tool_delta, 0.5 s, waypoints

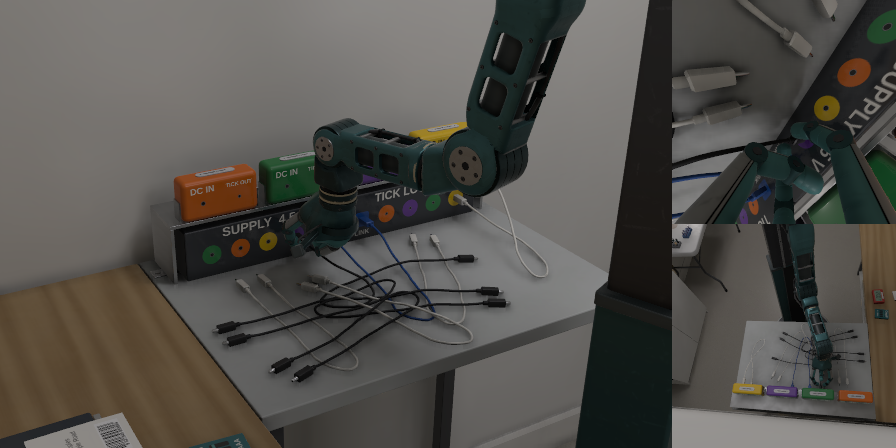R -44 702 1405, -34 74 58, -36 -67 65, 27, tips 0 30 106, 16 9 153, -16 9 152. Base. Camera 1563, 0 43 90, 100 0 0

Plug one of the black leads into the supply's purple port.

R500500500501499499490t500500500i473485482m526485482 B500500500
